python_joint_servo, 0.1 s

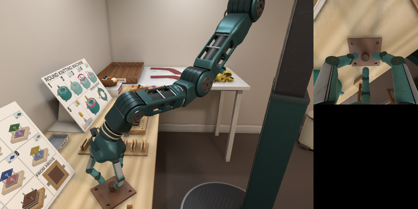R joints -72 42 53 -23 -61 -144, 299 537 56, 1 0 -100, -76 -64 0, 42, tips 0 -30 152, 26 15 152, -26 15 152. Torso joints 695. Base. Camera -50 853 503, 47 -78 -41, -86 -51 -1
arm.servo_j([-1.249, 0.729, 0.930, -0.397, -1.069, -2.507])
arm.gripper.move(0.042)
arm.move_thumb(0.000, -0.030, 0.152)
arm.move_index(0.026, 0.015, 0.152)
arm.move_middle(-0.026, 0.015, 0.152)
torso.move(0.695)
base.move(0.000, 0.000, 0.000)

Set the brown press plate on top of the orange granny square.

arm.servo_j([-1.251, 0.734, 0.890, -0.405, -1.037, -2.489])
arm.gripper.move(0.039)
arm.move_thumb(0.000, -0.028, 0.152)
arm.move_index(0.024, 0.014, 0.152)
arm.move_middle(-0.024, 0.014, 0.152)
